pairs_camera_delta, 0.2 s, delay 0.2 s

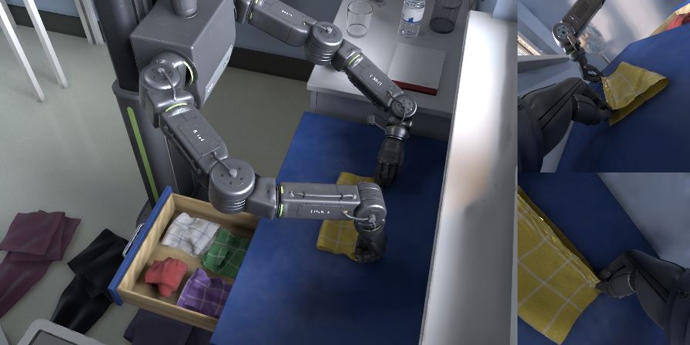R 245 185 1242, -43 49 76, 88 43 21, 0, tips 14 38 104, 20 44 106, 3 39 104, -11 39 102, -24 40 92. L 325 22 1375, -12 88 45, 33 -39 86, 0, tips 13 -36 104, 18 -42 105, 3 -36 105, -10 -38 102, -23 -40 91. Base. Camera 1217, -3 -64 -77

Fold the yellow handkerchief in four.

R: position x=+0 y=+2 z=+2 rotation rx=-0.1 ry=-0.1 rz=+0.2 thumb thumb_x=+1 thumb_y=+18 thumb_z=-9 index index_x=-3 index_y=-13 index_z=-6 middle middle_x=+1 middle_y=-3 middle_z=-2 ring ring_x=+0 ring_y=+1 ring_z=+0 little little_x=+0 little_y=+0 little_z=+0 | L: position x=+2 y=+2 z=+1 rotation rx=+0.7 ry=-0.7 rz=-0.8 thumb thumb_x=+3 thumb_y=-20 thumb_z=-9 index index_x=-1 index_y=+14 index_z=-6 middle middle_x=+1 middle_y=+5 middle_z=-3 ring ring_x=+0 ring_y=-1 ring_z=+0 little little_x=+0 little_y=+0 little_z=+0 | base forward=+0 left=+0 turn_left=+0.0
